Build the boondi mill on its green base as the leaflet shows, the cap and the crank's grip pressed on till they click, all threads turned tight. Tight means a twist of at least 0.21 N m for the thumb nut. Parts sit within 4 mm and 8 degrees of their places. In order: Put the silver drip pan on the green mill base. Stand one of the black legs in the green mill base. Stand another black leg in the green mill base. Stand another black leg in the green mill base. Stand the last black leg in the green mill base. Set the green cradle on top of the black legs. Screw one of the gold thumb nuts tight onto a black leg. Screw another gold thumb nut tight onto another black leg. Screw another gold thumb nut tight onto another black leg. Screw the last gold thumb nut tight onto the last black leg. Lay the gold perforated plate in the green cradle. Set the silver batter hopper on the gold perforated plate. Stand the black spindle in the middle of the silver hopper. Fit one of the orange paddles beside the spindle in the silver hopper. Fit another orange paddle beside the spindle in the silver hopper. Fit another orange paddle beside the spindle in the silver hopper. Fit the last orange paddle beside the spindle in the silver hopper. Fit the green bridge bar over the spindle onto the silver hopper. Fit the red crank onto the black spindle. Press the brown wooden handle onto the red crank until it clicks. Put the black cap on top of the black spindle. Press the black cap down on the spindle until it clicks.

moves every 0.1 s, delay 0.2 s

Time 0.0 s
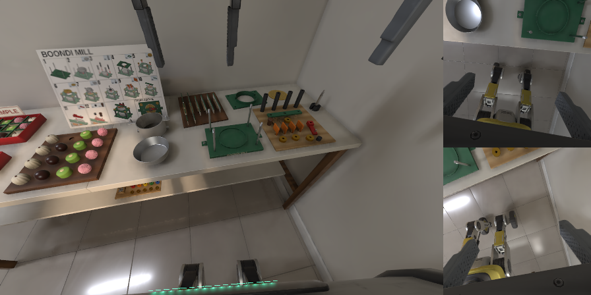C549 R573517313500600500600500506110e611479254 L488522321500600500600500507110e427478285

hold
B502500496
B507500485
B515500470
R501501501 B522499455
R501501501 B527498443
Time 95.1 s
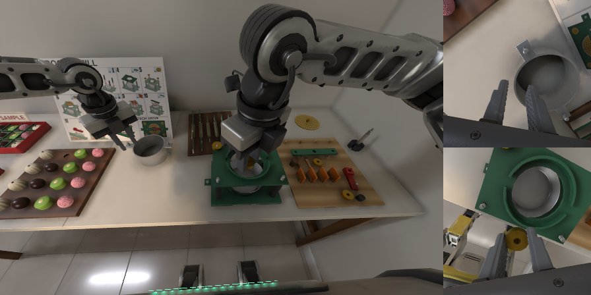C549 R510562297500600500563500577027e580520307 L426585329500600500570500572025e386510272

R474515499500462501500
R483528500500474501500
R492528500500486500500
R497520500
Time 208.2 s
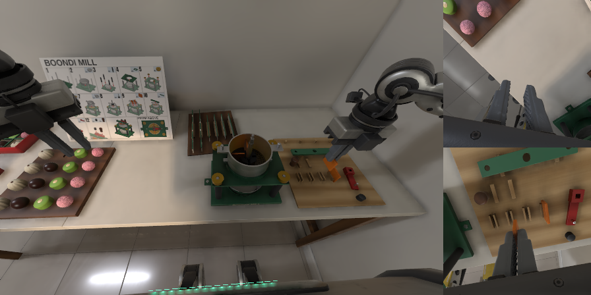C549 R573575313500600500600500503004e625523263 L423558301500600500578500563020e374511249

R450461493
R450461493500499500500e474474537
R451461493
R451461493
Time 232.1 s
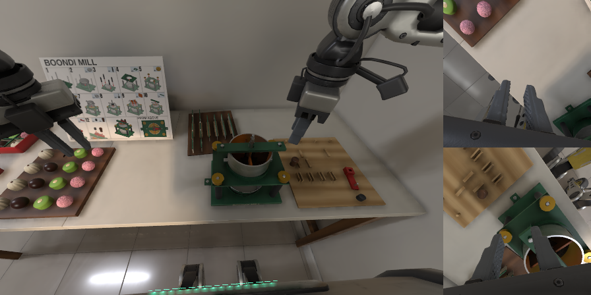C549 R548560313500600500446500416037e615509279 L423558301500600500578500563020e374511249

R556524504500533499500
R556524504500533499500
R556525505500532500500
R556525505500532500500
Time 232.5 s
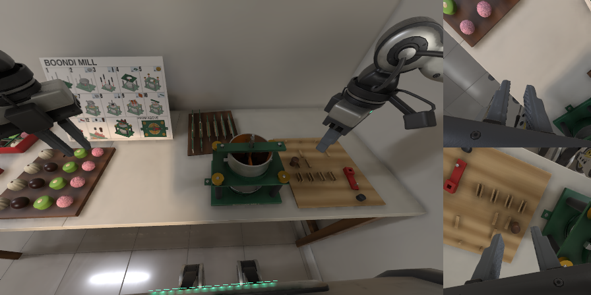C549 R573570315500600500413500451037e625519263 L423558301500600500578500563020e374511249

R555525505500531499500
R552525504500530499500
R540529503501523500500
R527531502501515500500
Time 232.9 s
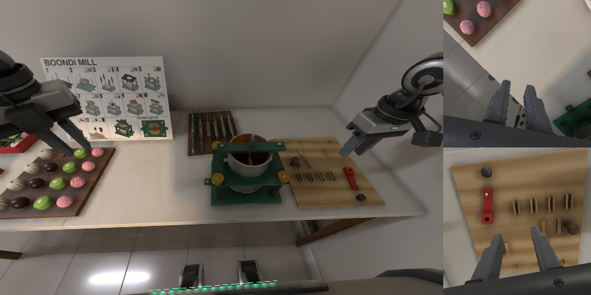C549 R597581317500600499400500497037e629525252 L423558301500600500578500563020e374511249

R514525501500508499500
R505517501
R500508501
hold
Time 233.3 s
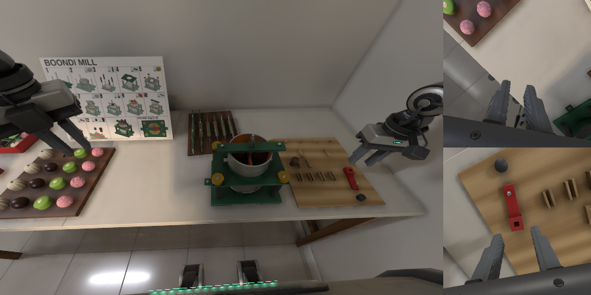C549 R607593318500600500401500517037e629526250 L423558301500600500578500563020e374511249

R499500500
hold
R500501500
R500505500
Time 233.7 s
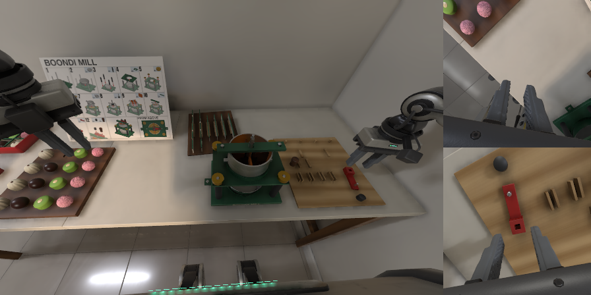C549 R607594318500600500401500517037e629526251 L423558301500600500578500563020e374511249

R500510499500501500500
R499517499
R499522500
R500519500
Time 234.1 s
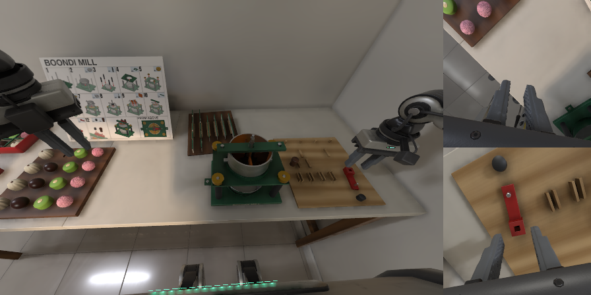C549 R607597318500600500402500518037e629526251 L423558301500600500578500563020e374511249

R500512500
R500506500
R500504500500500500462
hold
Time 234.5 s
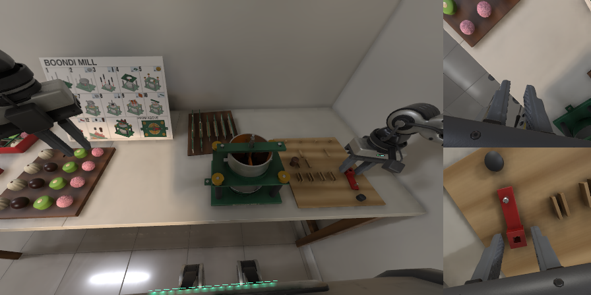C549 R607604318500600500402500518037e628527253 L423558301500600500578500563020e374511249

hold
hold
R500499500
R500491500
R497480500500498500500
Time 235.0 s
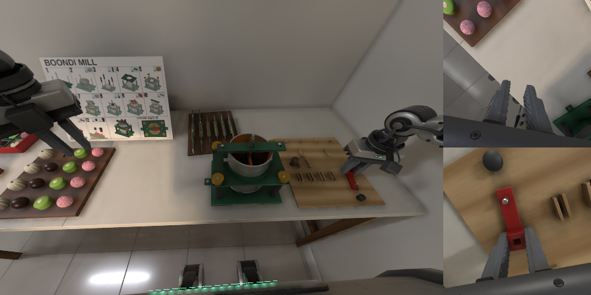C549 R607605318500600500402500518021e628527253 L423558301500600500578500563020e374511249

R485468499500492501500
R471460498500484501500
R456460497500475500500e498490510 Le500501500
R446464496500469500500
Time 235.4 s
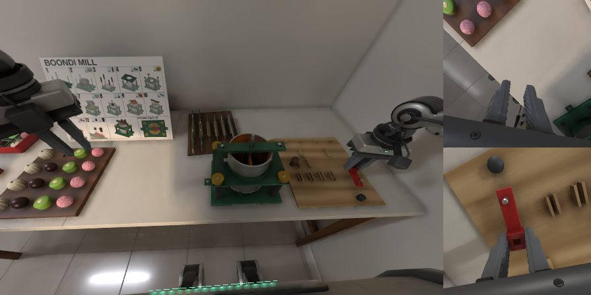C549 R602595317500600500400500510021e629526252 L423558301500600500578500563020e374511249

R443466496500467500500
R442467495499467500500
R442466496500467500500
R442466496500467500500e480475538
